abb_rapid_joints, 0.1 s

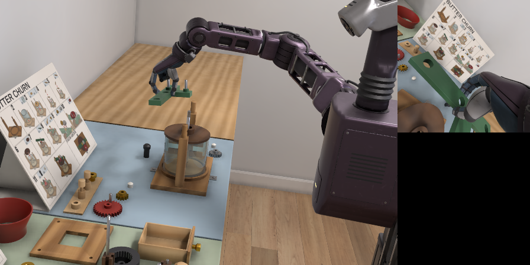R joints 115 62 -108 84 85 -68 19, 560 -362 252, -9 -11 -99, 99 3 -10, 28, tips 13 19 105, 20 60 105, 6 60 106, -9 35 47, -18 35 43. Torso joints 693. Base. Camera 208 987 710, 16 -91 -38, -97 -22 10
MoveAbsJ [115.1,62.3,-107.6,84.1,85.3,-67.8,18.5], vmax, fine, tool0;
g_MoveTo 28.1;
Set_thumb [13.2,19.0,104.6];
Set_index [20.4,59.7,105.3];
Set_middle [6.0,59.8,105.6];
Set_ring [-8.7,35.4,46.9];
Set_little [-18.3,35.2,42.5];
Set_torso [692.8];
Set_base [0.0,0.0,0.0];

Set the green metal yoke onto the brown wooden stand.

MoveAbsJ [115.1,62.3,-107.5,83.9,85.5,-67.9,18.2], vmax, fine, tool0;
g_MoveTo 13.2;
Set_thumb [15.9,48.8,93.6];
Set_index [17.9,44.3,100.3];
Set_middle [4.5,44.4,99.2];
Set_ring [-8.9,35.6,46.6];
Set_little [-17.7,34.5,43.1];
Set_base [6.6,19.9,-1.8];
